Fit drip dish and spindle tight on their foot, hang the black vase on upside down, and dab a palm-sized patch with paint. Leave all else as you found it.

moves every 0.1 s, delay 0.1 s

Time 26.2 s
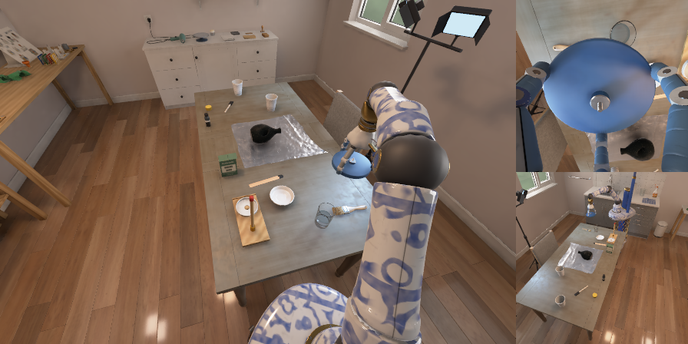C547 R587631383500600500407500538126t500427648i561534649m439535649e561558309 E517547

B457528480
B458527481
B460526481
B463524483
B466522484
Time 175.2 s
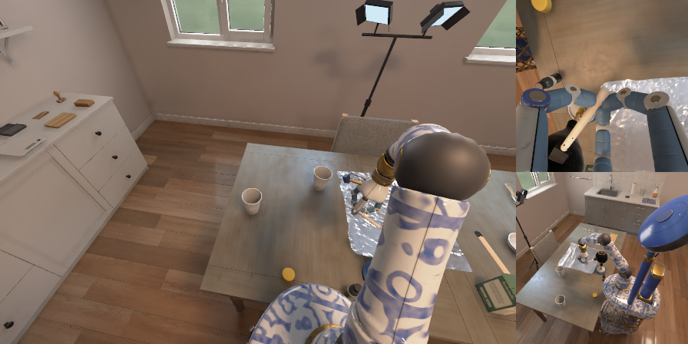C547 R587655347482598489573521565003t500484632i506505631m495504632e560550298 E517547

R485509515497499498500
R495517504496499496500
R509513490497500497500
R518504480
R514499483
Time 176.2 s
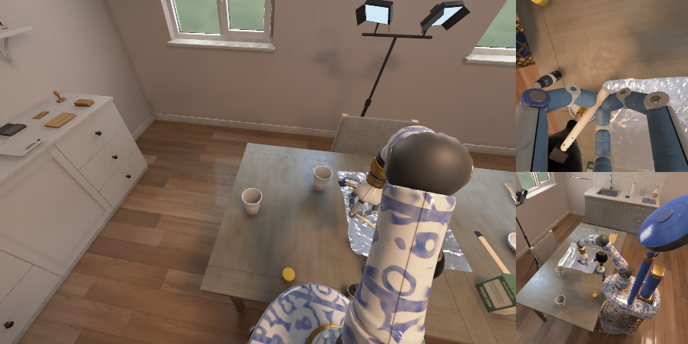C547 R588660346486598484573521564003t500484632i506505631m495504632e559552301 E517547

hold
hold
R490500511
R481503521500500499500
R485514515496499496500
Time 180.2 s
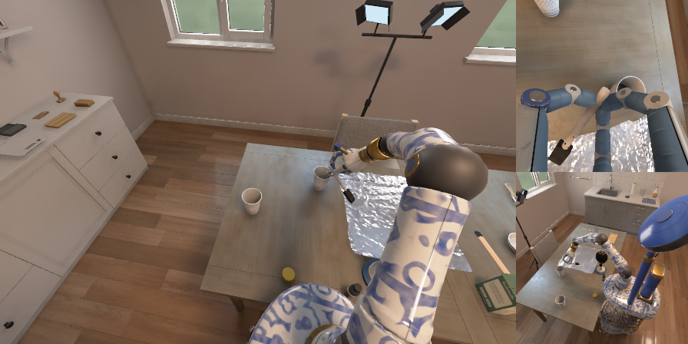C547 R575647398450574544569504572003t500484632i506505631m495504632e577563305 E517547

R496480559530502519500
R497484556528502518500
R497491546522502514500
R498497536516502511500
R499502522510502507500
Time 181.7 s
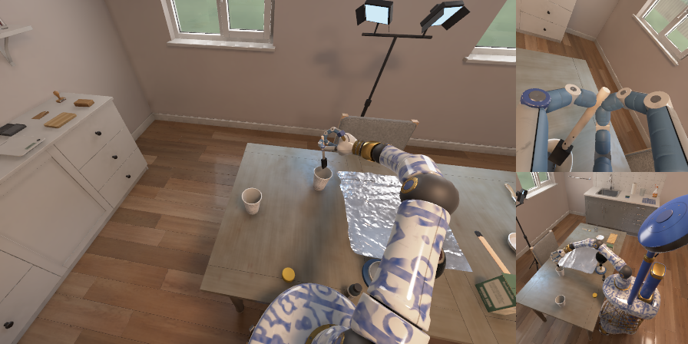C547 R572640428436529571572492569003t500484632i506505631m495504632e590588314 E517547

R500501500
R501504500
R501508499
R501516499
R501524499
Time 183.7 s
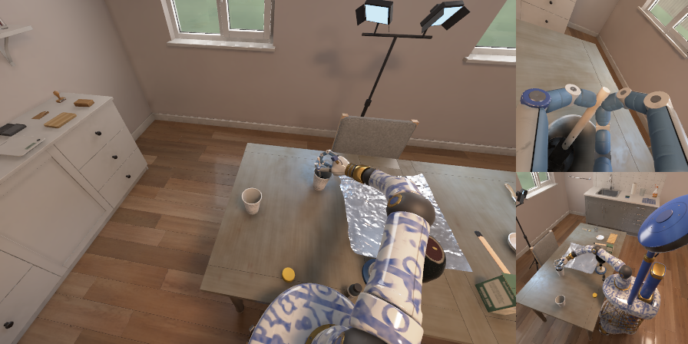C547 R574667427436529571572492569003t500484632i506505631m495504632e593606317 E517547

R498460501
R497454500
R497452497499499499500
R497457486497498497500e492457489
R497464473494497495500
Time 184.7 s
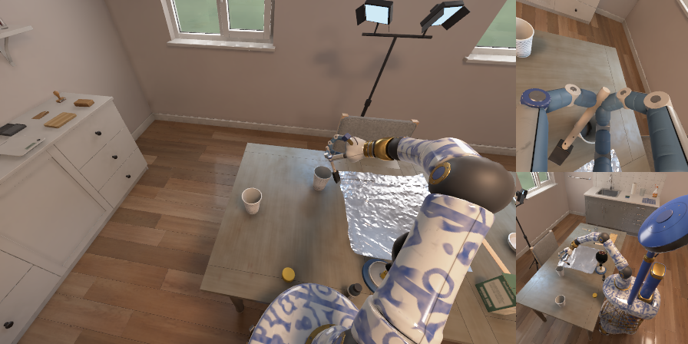C547 R571635401437556554563495578003t500484632i506505631m495504632e584564301 E517547

R497495438480490484500
R497497438479490483500
R497498437479490483500
R497501437480490484500
R498503438481491485500
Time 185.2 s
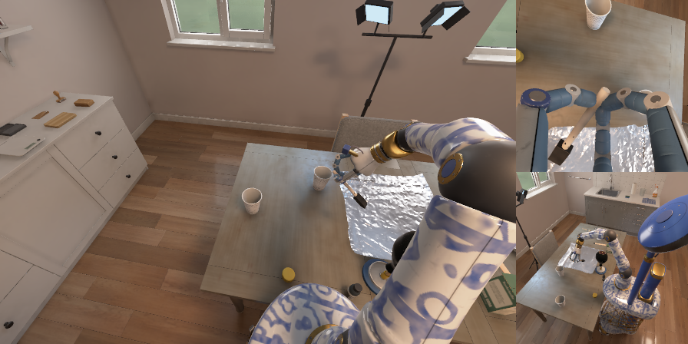C547 R570633363454587517549509587003t500484632i506505631m495504632e566544286 E517547

R500505442483492487500
R503506449486494490500
R507507460490495493500
R510507472494497496500
R509505484497498498500
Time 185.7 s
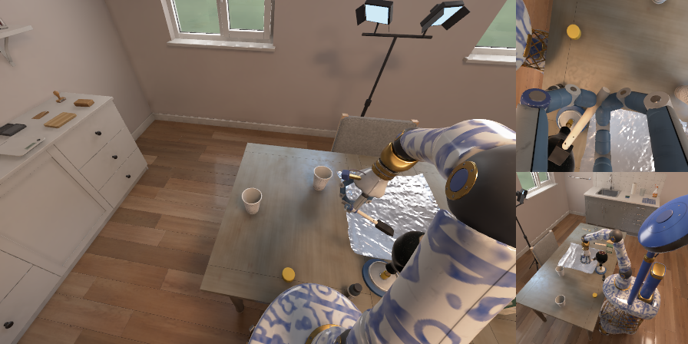C547 R571636339468595496543519588003t500484632i506505631m495504632e560539278 E517547

R510504491
R517505490
R524507487499500500500
R518505491
R505501498
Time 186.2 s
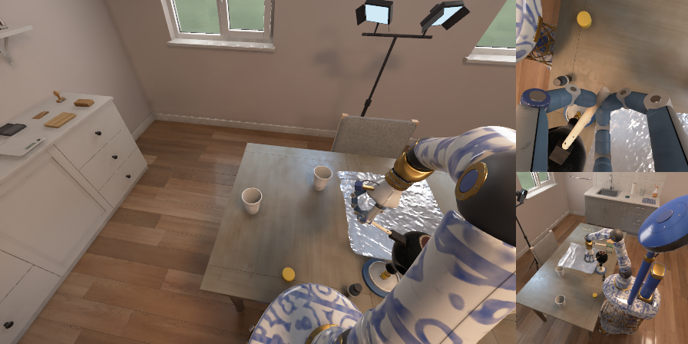C547 R580639332468595493543520588003t500484632i506505631m495504632e562539277 E517547

R488496507
R477495512499500499500
R479507511498500496500
R489519505497500493500
R508518496497500495500
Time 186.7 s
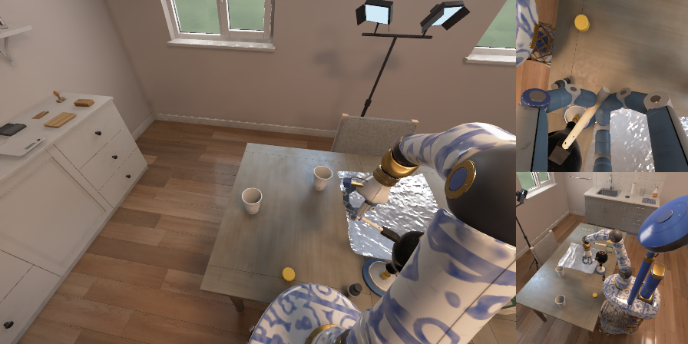C547 R573641336473596491544521588003t500484632i506505631m495504632e560539278 E517547

R522509488
R519504490
R505500497
R487497507
R477497512500500499500
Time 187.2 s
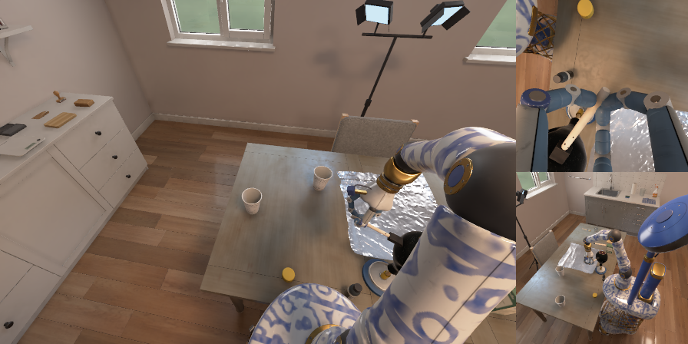C547 R577644334475596489544521587003t500484632i506505631m495504632e561540280 E517547

R480508511498500496500
R491519505497499493500
R510517495498500495500
R523508487
R519502489500500500500
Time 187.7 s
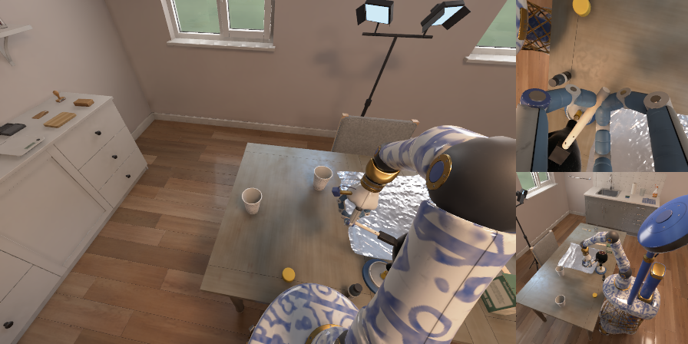C547 R575650335482597486546521587003t500484632i506505631m495504632e560541283 E517547

R505500497
R487499507
R476499513500500499500
R480507510498500497500
R493516503497500495500
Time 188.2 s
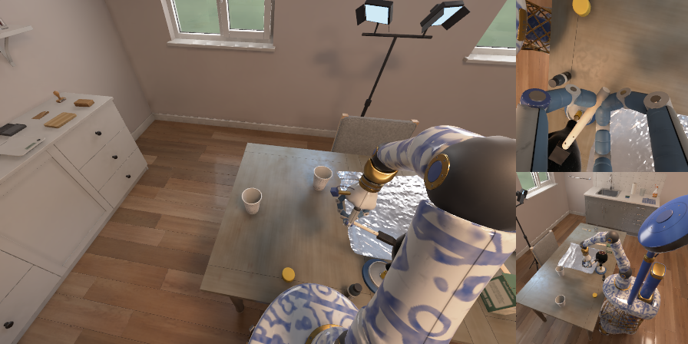C547 R572651337484598484546521586003t500484632i506505631m495504632e559542285 E517547

R512513494
R524505488
R519501490
R505500497
R487499506
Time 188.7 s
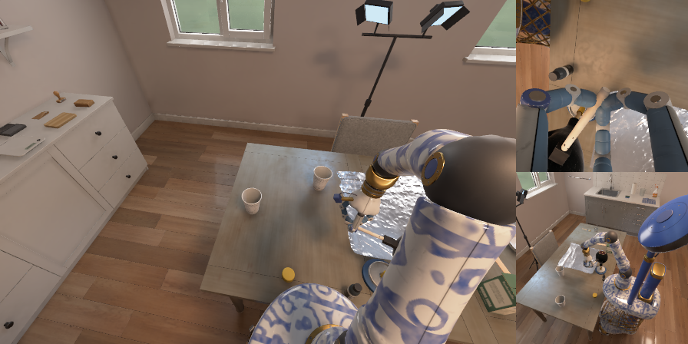C547 R578655333487598483546521586003t500484632i506505631m495504632e560543286 E517547

R476500512500500499500
R480509510499500497500
R491517504498499496500
R499513501498499497500
hold
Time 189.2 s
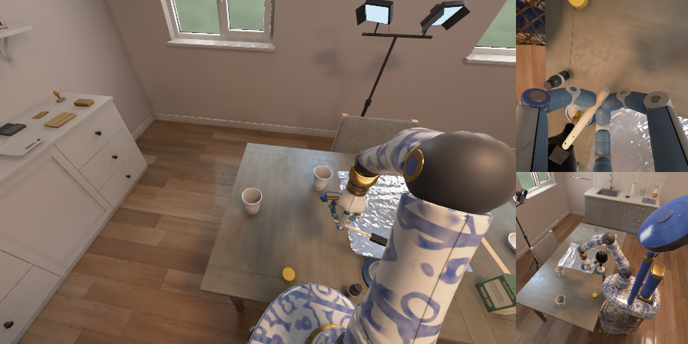C547 R571659337491598480547521586003t500484632i506505631m495504632e557545291 E517547

hold
hold
R500500500
hold
R507500496
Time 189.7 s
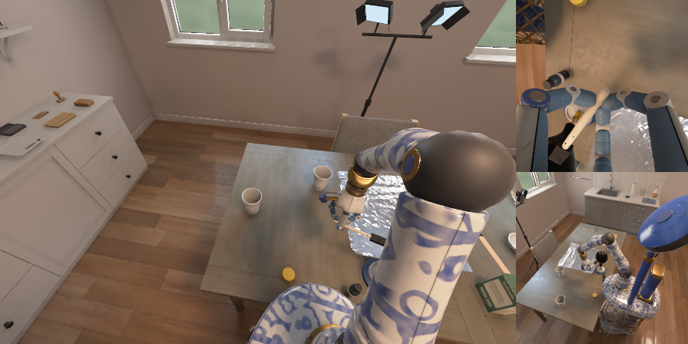C547 R571659337492598480547521586003t500484632i506505631m495504632e557545291 E517547

R520500489
R523499487
hold
R496500503
R480500511
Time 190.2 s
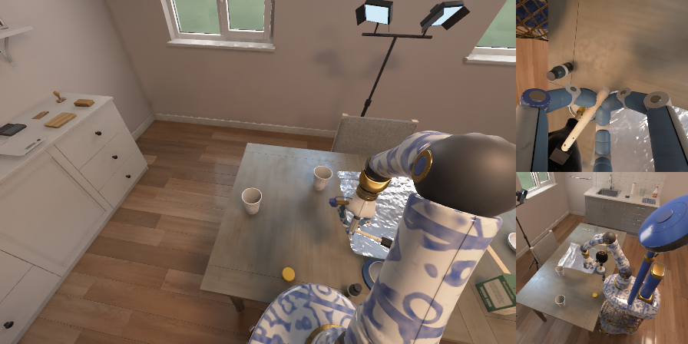C547 R578659333491598481547521586003t500484632i506505631m495504632e560544289 E517547

R478507512498500497500
R488520505496500492500
R504522497496500492500
R520509489498500496500
R523499487
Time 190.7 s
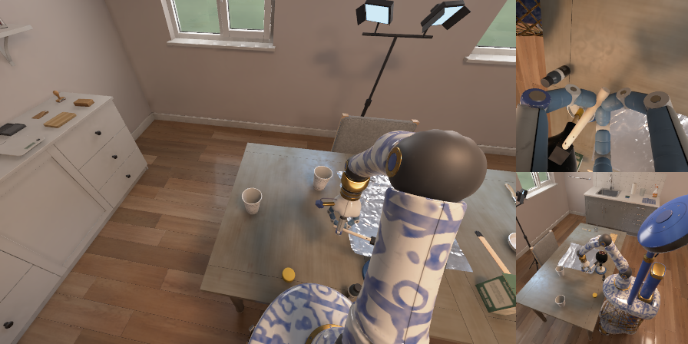C547 R574666335500597475548521585003t500484632i506505631m495504632e556547295 E517547

R513498492
R496501503
R480503511
R478505511
R489509504
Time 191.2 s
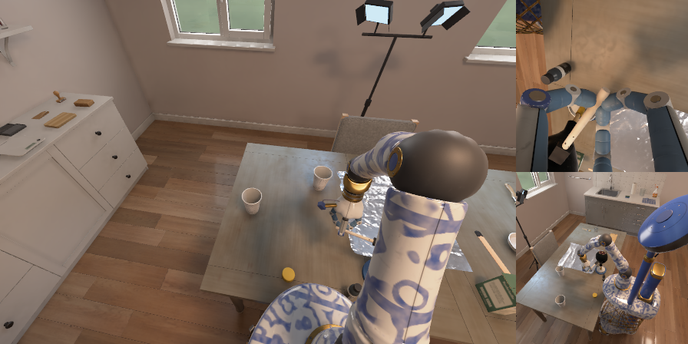C547 R572667336500597476549521585003t500484632i506505631m495504632e556548296 E517547

R506508496
R522502489
R523498488
R512498493
R495500502
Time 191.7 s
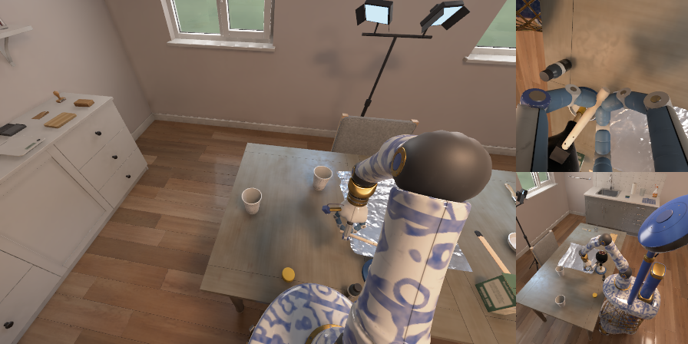C547 R579668332500597476548521585003t500484632i506505631m495504632e558548296 E517547

R480502510
R479506511500499500500
R490510505
R506508496
R521501488
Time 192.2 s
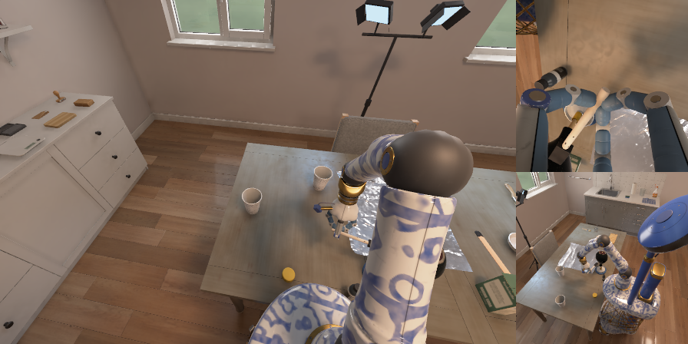C547 R573672335501597475548521585003t500484632i506505631m495504632e556550299 E517547

R523497488
R513498493
R496501502
R480503510
R477503511
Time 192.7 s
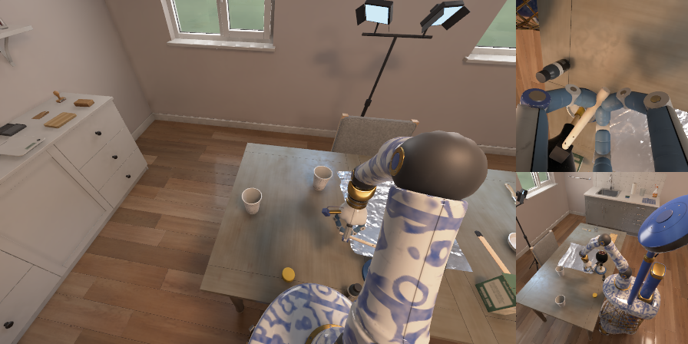C547 R576672334500597476548521585003t500484632i506505631m495504632e558550298 E517547

R487501506
hold
hold
hold
hold
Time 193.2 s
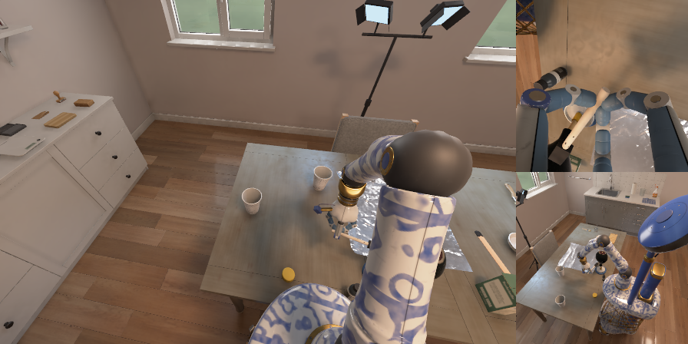C547 R573672335500597476548521585003t500484632i506505631m495504632e556550299 E517547

R500500500
hold
hold
hold
hold
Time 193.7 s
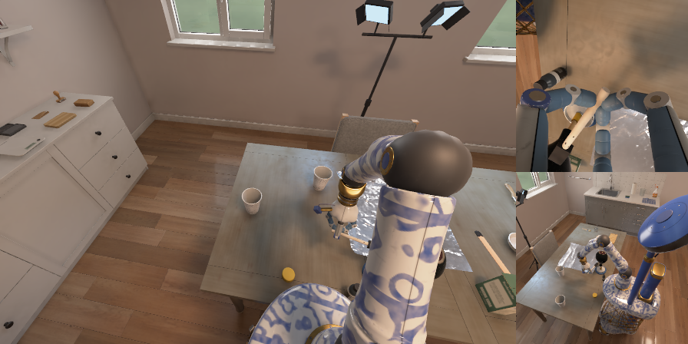C547 R573672335500597476548521585003t500484632i506505631m495504632e556550299 E517547

hold
hold
R497500502500499500500
R494501503500498500500
R490502504500493501500
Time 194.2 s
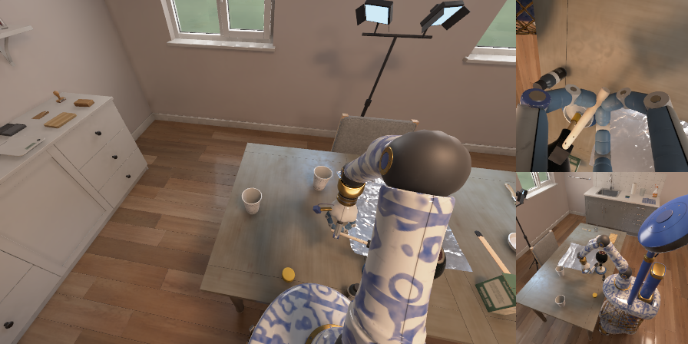C547 R572672336501597476547521586003t500484632i506505631m495504632e556550299 E517547

R487503504500486502500
R487504503500477503500
R488506501500470504500
R490506500501466504500
R492507500501464504500
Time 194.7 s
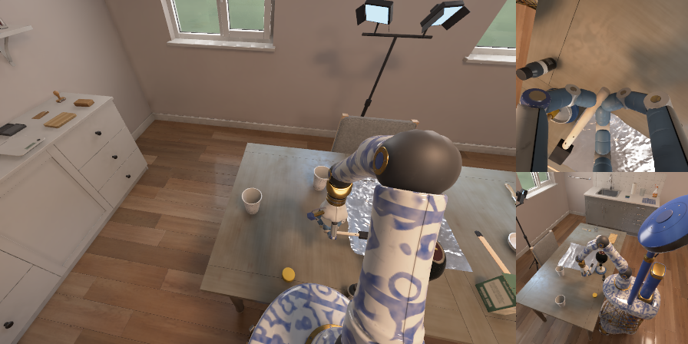C547 R565675337506597478503522597003t500484632i506505631m495504632e554551300 E517547

R493507499500463505500
R493508499500463505500
R494508499501463505500
R494508500501463504500
R494509499500463504500
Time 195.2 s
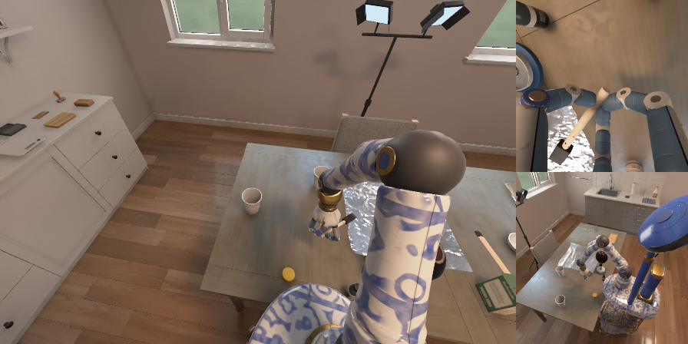C547 R562679337511598485438519576003t500484632i506505631m495504632e556551300 E517547

R493510499500464505500
R494510499500463505500
R495510499501463505500
R494512499501463505500
R494512500501463505500
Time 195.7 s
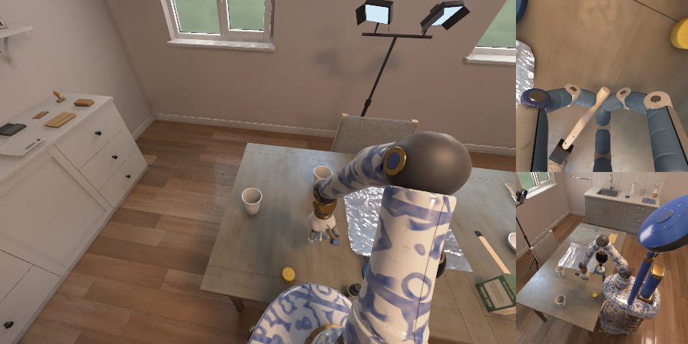C547 R559685337511599492404512525003t500484632i506505631m495504632e559552301 E517547

R494513500500463504500
R494514500500463504500
R493517499501463505500
R493518499501464505500
R493520499501466504500
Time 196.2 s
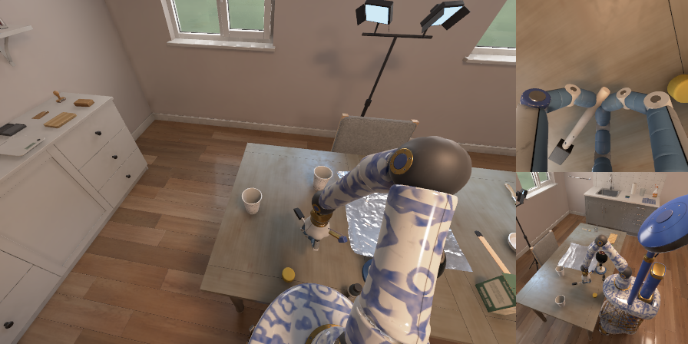C547 R555693337505600499410504457003t500484632i506505631m495504632e565557304 E517547

R493521500500469504500
R495523500500477503500
R497523500500485502500
R498520500501493501500
R500516500
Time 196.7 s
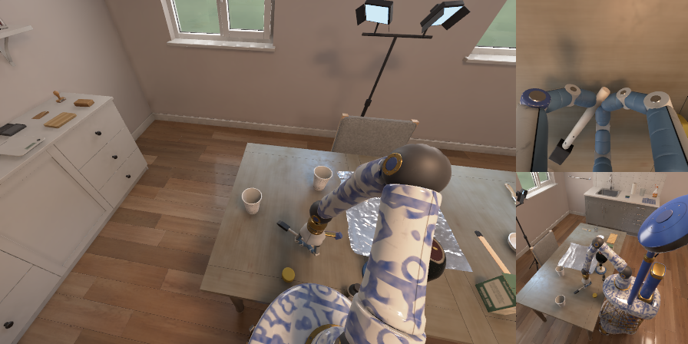C547 R552705337500600500437500422003t500484632i506505631m495504632e569566311 E517547

R500511500500500500500
R500507500
hold
hold
hold
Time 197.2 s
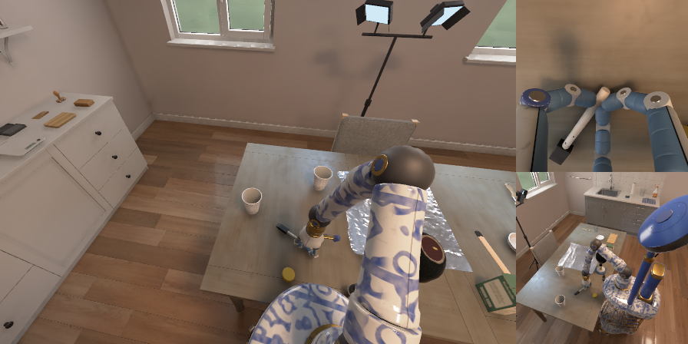C547 R552709337500600500438500422003t500484632i506505631m495504632e567570315 E517547

hold
hold
hold
hold
hold
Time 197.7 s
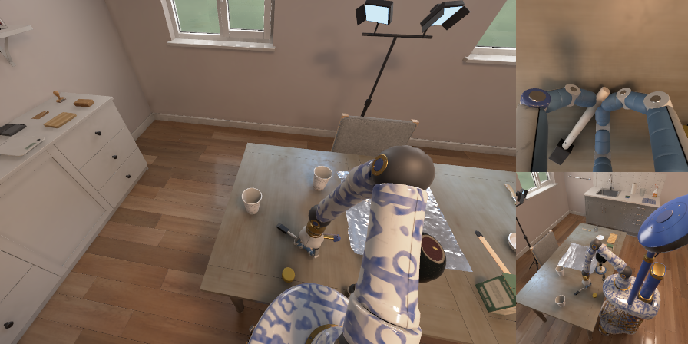C547 R552709337500600500438500422003t500484632i506505631m495504632e567570315 E517547

hold
hold
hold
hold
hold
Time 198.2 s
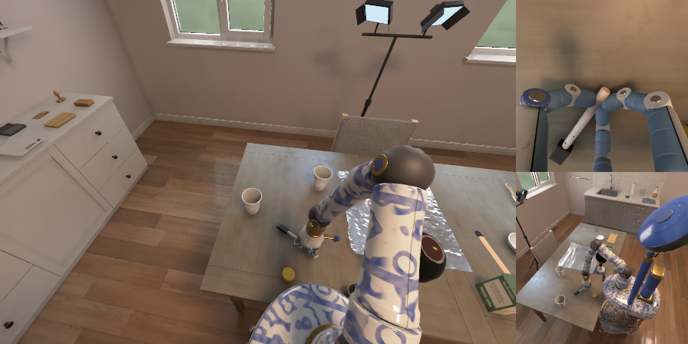C547 R552709337500600500438500422003t500484632i506505631m495504632e567570315 E517547

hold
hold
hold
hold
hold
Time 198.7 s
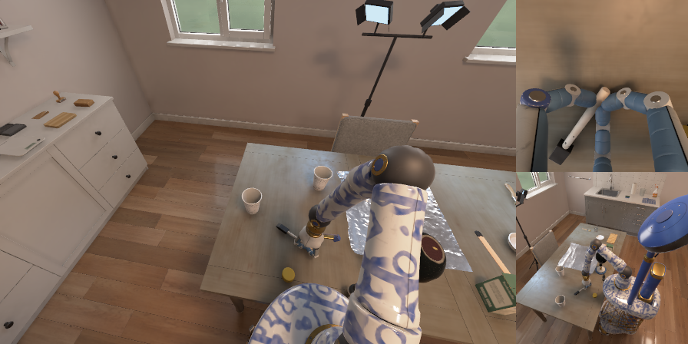C547 R552709337500600500438500422003t500484632i506505631m495504632e567570315 E517547

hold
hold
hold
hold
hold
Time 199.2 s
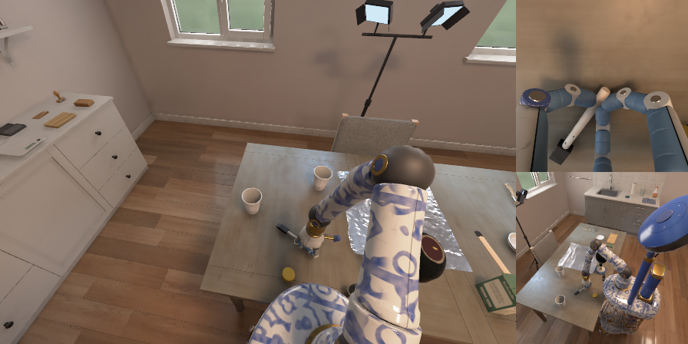C547 R552709337500600500438500422003t500484632i506505631m495504632e567570315 E517547

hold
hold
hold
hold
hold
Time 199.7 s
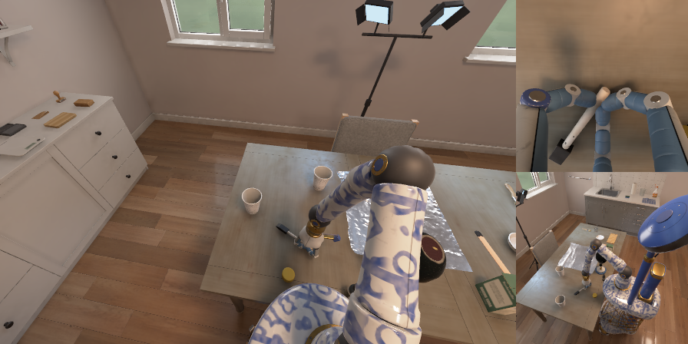C547 R552709337500600500438500422003t500484632i506505631m495504632e567570315 E517547

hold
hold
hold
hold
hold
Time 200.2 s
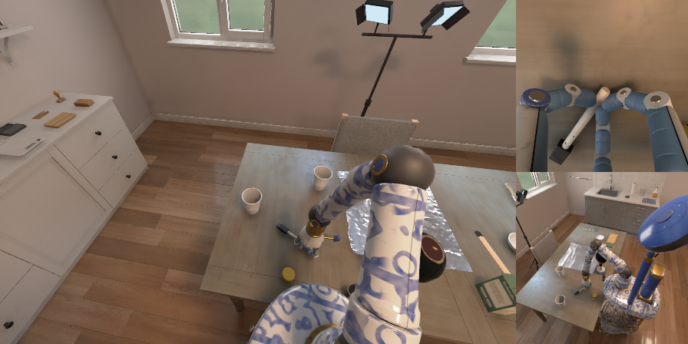C547 R552709337500600500438500422003t500484632i506505631m495504632e567570315 E517547

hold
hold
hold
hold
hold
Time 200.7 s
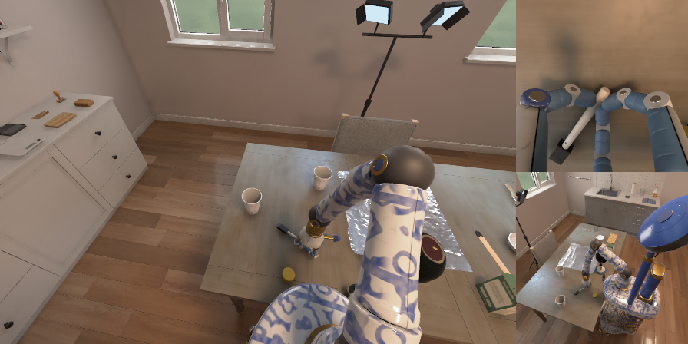C547 R552709337500600500438500422003t500484632i506505631m495504632e567570315 E517547

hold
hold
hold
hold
R500501500
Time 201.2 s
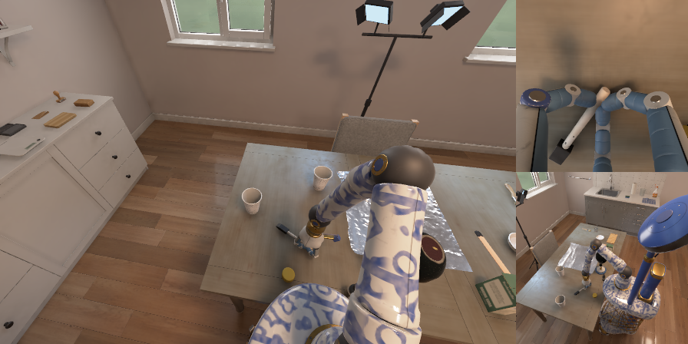C547 R552709337500600500438500422003t500484632i506505631m495504632e567570315 E517547

R500502500
R500503500
R500504500
R500505499
R500506500
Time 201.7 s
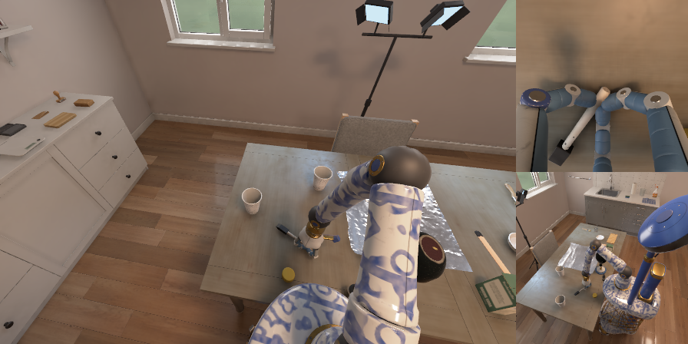C547 R552711337500600500438500422003t500484632i506505631m495504632e566571316 E517547

R500506500
R500499500
hold
hold
hold
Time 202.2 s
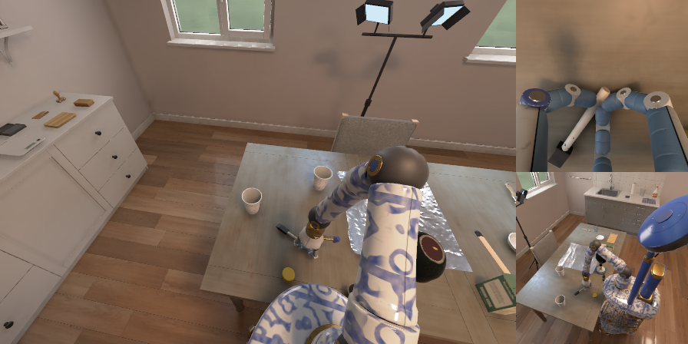C547 R552711337500600500438500422003t500484632i506505631m495504632e566571316 E517547

hold
hold
Rt500508495i490493492m510493491
Rt500500499i499500500m501500500
Rt500499500i501500500m499500500
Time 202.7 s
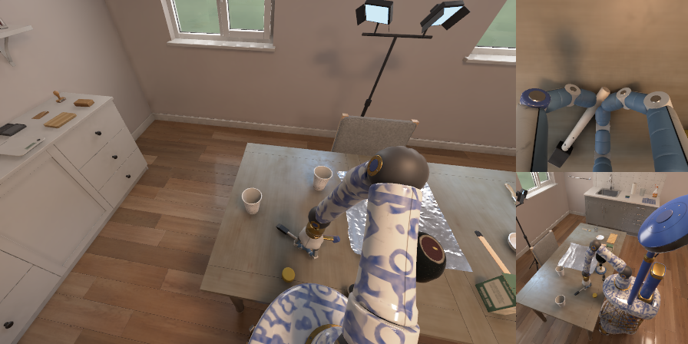C547 R552711337500600500438500422004t500484632i506505631m495504632e566571316 E517547

Rt500499500i501501500m499501500
Rt500499499i502501499m499500499
Rt500498499i502501499m498501499
Rt500493500i509504500m489505500
Rt500492501i509504501m487506500
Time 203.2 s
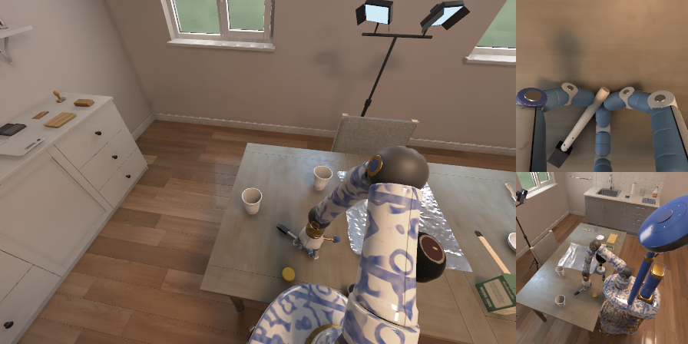C547 R552711337500600500438500422013t500480631i510507631m491507632e566571316 E517547

Rt500495501m490504501
Rt500501501m496502501
hold
Rt500503500i501500500
Rt500502500
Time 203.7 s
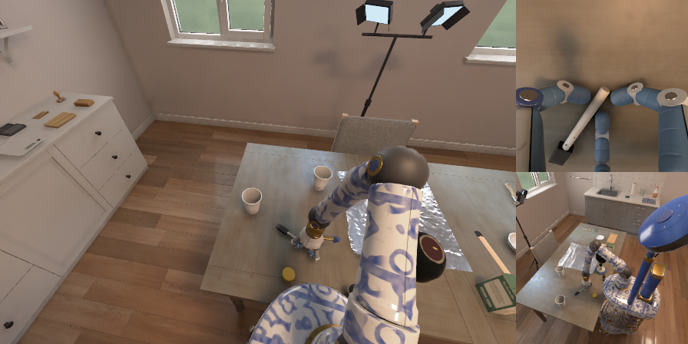C547 R552711337500600500438500422027t500477633i517510632m482511633e566571316 E517547

Rt500502500
Rt500501500m500499500
R500499500t500494500i506503500m494503500
R500496500t500490500i508505500m490505500
R500490500t500492500i507504500m492505500
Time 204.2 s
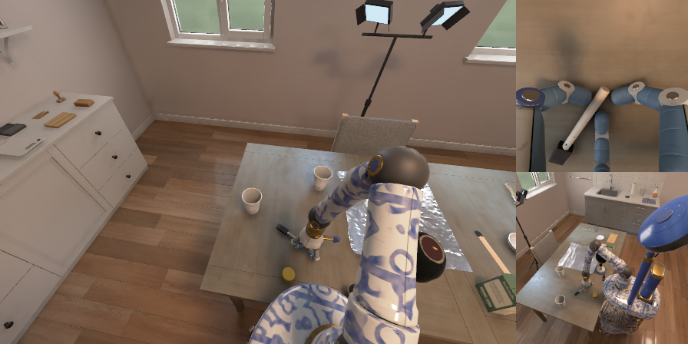C547 R552711337500600500438500422031t500476633i520511632m480512633e566571316 E517547

R500483499t500497500m496502500
R500475496t500499500i503501500m499501500
R500467493t500496503i507504505m495503505
R500461489t500493507i507504507m494504507
R499457485t500494506
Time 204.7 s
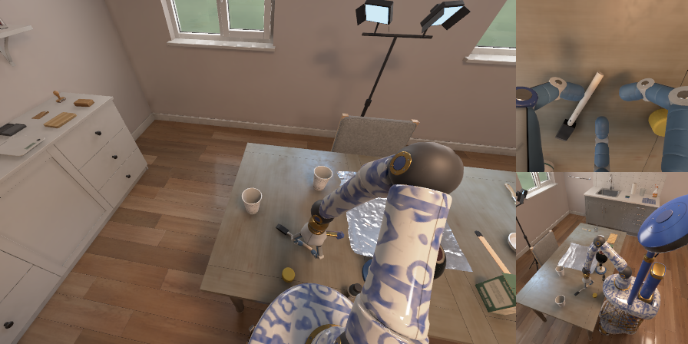C547 R552696334500600501437501422052t500466636i530517636m470517637e570559305 E517547

R499457484t500496504
R499461484t500496502
R499470488t500499500
R500480492t500500499
R500489496t500501499
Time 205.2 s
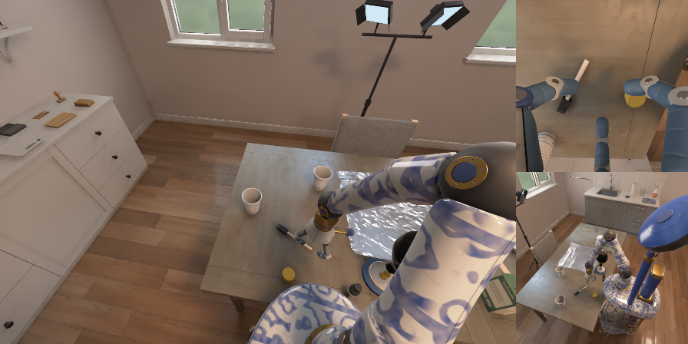C547 R551678327500600501437501422059t500462640i532519639m468519640e571546288 E517547

hold
hold
R500500500
hold
hold
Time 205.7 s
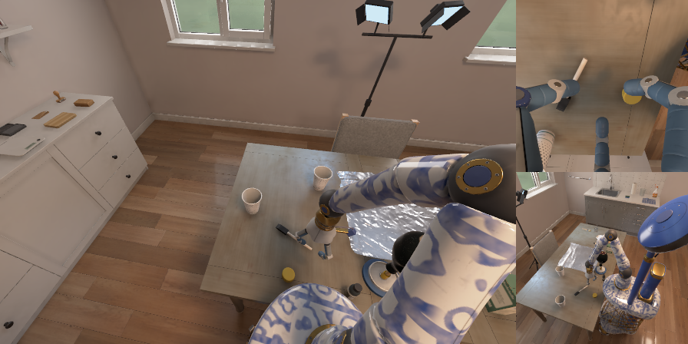C547 R551677327500600500437500422059t500462639i532519639m468519640e571546287 E517547

hold
hold
hold
hold
hold
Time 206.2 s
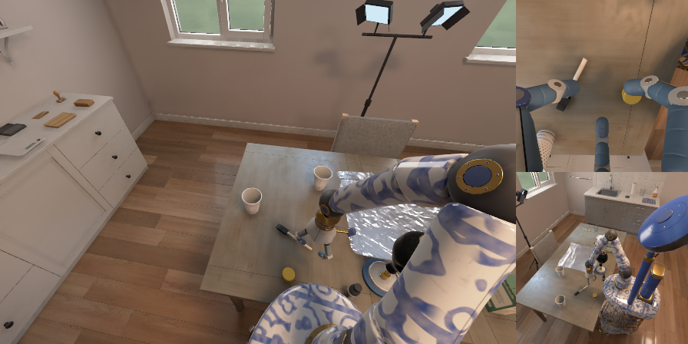C547 R551677327500600500437500422059t500462639i532519639m468519640e571546287 E517547

hold
hold
hold
hold
hold
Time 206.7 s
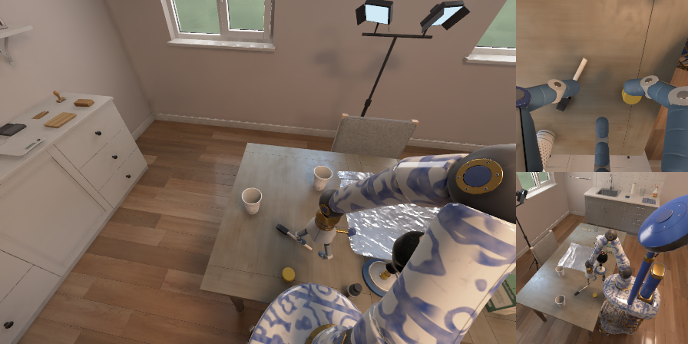C547 R551677327500600500437500422059t500462639i532519639m468519640e571546287 E517547

hold
hold
hold
hold
hold
